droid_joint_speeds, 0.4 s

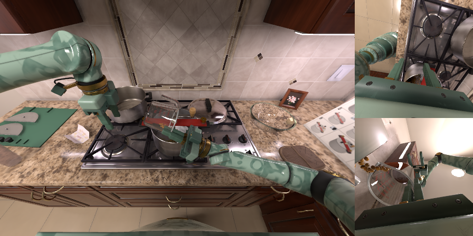R joints 40 38 -75 113 27 28 5, 368 38 276, 23 90 37, -97 25 0, 4. L joints 102 52 -88 115 139 -118 13, 400 225 297, 0 0 -100, 100 -2 0, 50. Torso joints 464. Base. Head 0 45. Camera 112 0 594, 71 0 -71, 0 -100 0

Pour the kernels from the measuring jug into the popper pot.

[-0.03, -0.02, 0.00, -0.04, -0.05, 0.13, -0.03, 1.00, 0.00, 0.00, 0.00, 0.00, 0.00, 0.00, 0.00, 0.55, 0.000, 0.000, 0.000, 0.000, 0.00, 0.00]
